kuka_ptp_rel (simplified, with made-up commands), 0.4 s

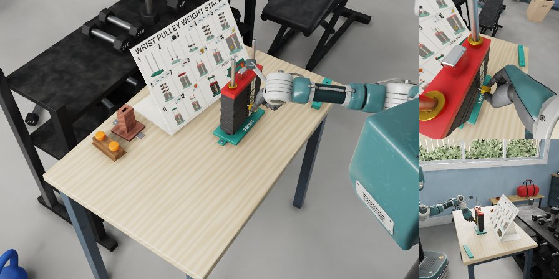R joints 47 17 -66 88 13 -90 130, 605 5 102, 32 36 -88, 49 -86 -17, 2, tips 14 36 123, 15 62 125, 7 45 63, -10 42 57, -22 41 51. Torso joints 732. Base. Camera -264 581 1108, 60 -29 -75, -44 -90 0

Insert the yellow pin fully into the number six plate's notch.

PTP_REL {A1 1.09, A2 -2.73, A3 -4.16, A4 -2.67, A5 -6.50, A6 -2.55, A7 0.36}
GRIP(0.0)
SET_ring({ring_x -0.4, ring_y 1.1, ring_z -0.9})
SET_base({forward -0.2, left -0.1, turn_left -0.05})
